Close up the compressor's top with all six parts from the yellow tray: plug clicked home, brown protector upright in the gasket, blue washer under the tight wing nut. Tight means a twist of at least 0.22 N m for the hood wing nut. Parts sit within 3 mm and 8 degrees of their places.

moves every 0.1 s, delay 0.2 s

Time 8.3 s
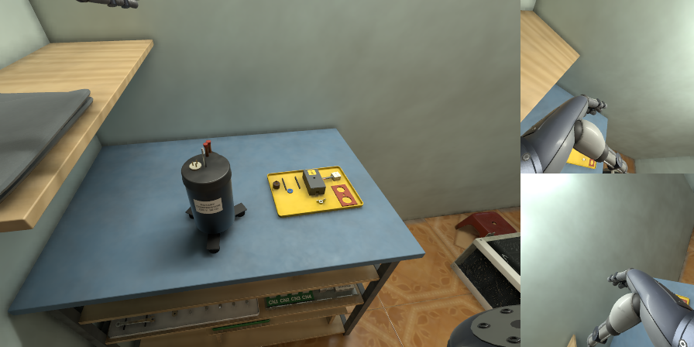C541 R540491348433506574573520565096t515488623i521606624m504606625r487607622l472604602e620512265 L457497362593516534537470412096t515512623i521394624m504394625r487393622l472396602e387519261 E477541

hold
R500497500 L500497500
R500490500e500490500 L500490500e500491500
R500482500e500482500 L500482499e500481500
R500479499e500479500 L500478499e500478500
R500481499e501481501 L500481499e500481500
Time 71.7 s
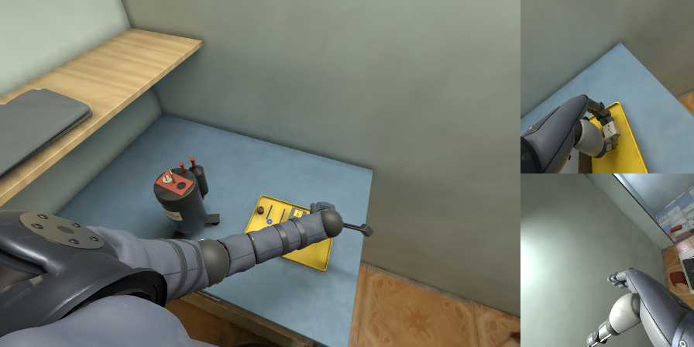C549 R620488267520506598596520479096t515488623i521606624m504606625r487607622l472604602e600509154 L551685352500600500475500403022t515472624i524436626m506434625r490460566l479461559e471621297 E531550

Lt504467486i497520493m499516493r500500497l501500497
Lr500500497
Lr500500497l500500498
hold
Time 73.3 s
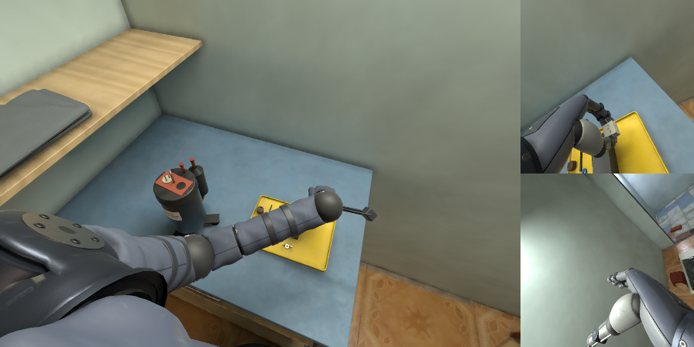C549 R620488267520506598596521479096t515488623i521606624m504606625r487607622l472604602e600509154 L544658353504600504475505403020t515471624i523436626m506435625r490458556l478459551e458621301 E531550

L460449499506502496500
L458451497506502497500
L454455496506502498500
L451459496505502499500
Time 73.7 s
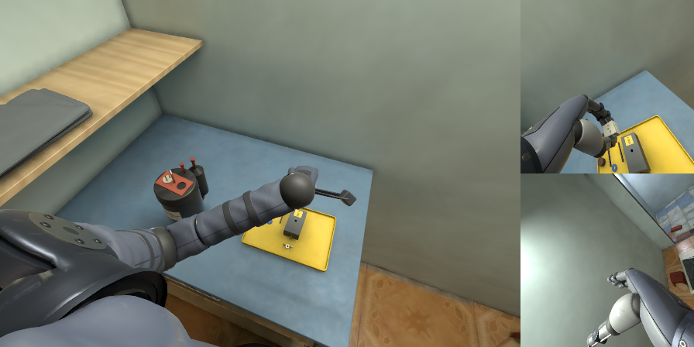C550 R620487267520506598596520479096t515488623i521606624m504606625r487607622l472604602e601509154 L527635353511598514473516405020t515471624i523436626m506435625r490458556l478459551e441620303 E531550

L447462496504502500500
L444467497502502502500e447475503
L442472498500502504500e444468502
L441477500499502505500
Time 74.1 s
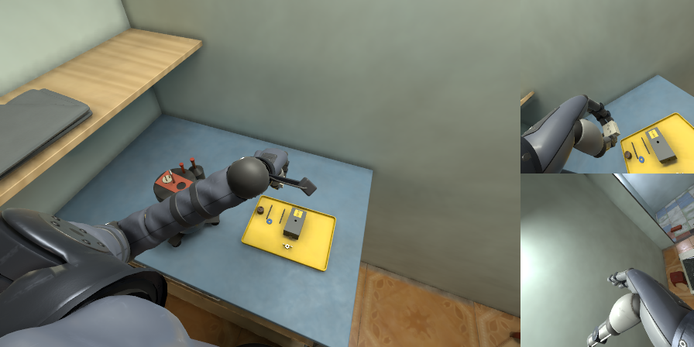C550 R620487267520506598596520479096t515488623i521606624m504606625r487607622l472604602e601509154 L504619351512597520470522407020t515471624i523436626m506435625r490458556l478459551e419612304 E531550

L442481502498502505500
L446486503496502505500
L453490504496502505500
L458492506496502504500
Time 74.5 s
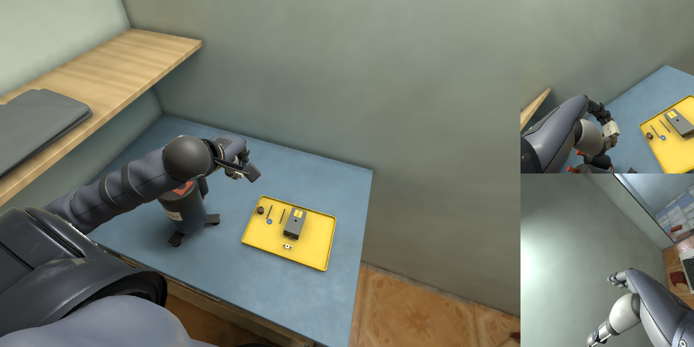C550 R620487267520506598596520479096t515488623i521606624m504606625r487607622l472604602e601509154 L479610351506598516466517408020t515471624i523436626m506435625r490458556l478459551e394594299 E531550

L459493507496502503500
L456495509496502503500t503467486r500499499
L451497510495502502500
L448499513494502502500
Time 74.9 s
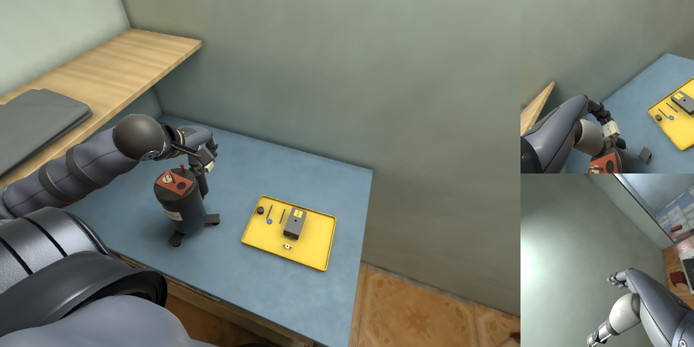C550 R620488267520506598596520479096t515488623i521606624m504606625r487607622l472604602e601509154 L463608353502599511462511408020t515471624i523436626m506435625r490458556l478459551e385587291 E531550

L446503515494502501500
L453510514495502500500
L466519511497502500500
L481523507498502501500
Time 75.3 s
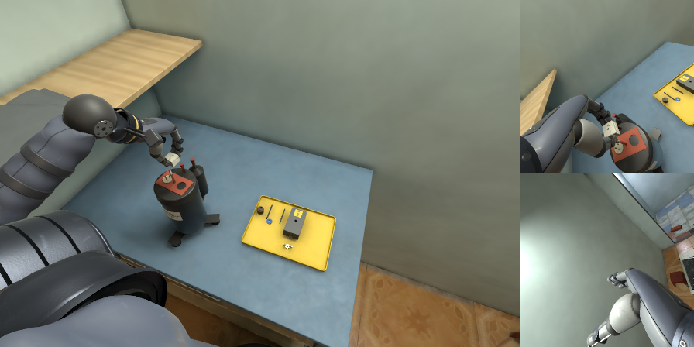C549 R620487267520506598596520479096t515488623i521606624m504606625r487607622l472604602e601509154 L438609359501600501459502409020t514471624i523436626m506435625r490457556l478459551e382589277 E531550

L493524502
L499521500
L500515500
L500509500
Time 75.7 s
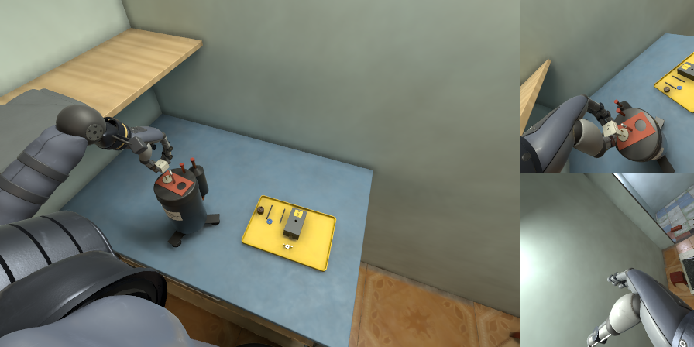C550 R620488267520506598596520479096t515488623i521606624m504606625r487607622l472604602e601509154 L433619361501600499457499410020t514471624i523436626m506435625r490457556l478459551e383591273 E531550

hold
hold
hold
L500499500500499498500
